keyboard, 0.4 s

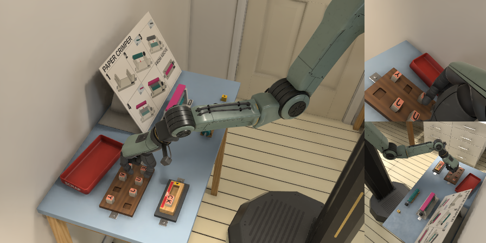R -111 920 725, 0 100 -1, -97 0 24, 17, tips 19 31 148, 20 82 150, 8 52 89, -13 49 80. Camera 992, 2 69 72, 100 -3 0

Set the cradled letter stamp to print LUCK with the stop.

> a1 w1 e3 x1
